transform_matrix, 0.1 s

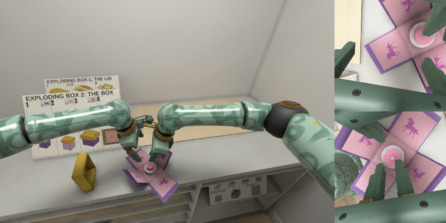R 502 -17 103, 7 34 -94, 99 -15 2, 17. L 562 32 101, 14 -22 -96, -98 12 -17, 106. Base. Camera 179 -17 529, 81 -15 -56, -18 -98 0
right matrix: 0.132 0.989 0.071 0.502 0.929 -0.149 0.338 -0.017 0.345 0.021 -0.938 0.103; gripper: 0.017
left matrix: -0.159 -0.977 0.143 0.562 -0.967 0.124 -0.225 0.032 0.202 -0.174 -0.964 0.101; gripper: 0.106
base: 0.000 0.000 0.000

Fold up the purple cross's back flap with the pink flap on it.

right matrix: 0.483 0.841 0.242 0.501 0.781 -0.539 0.315 -0.015 0.396 0.037 -0.917 0.093; gripper: 0.016
left matrix: -0.578 -0.815 0.053 0.588 -0.815 0.571 -0.100 0.047 0.051 -0.101 -0.994 0.089
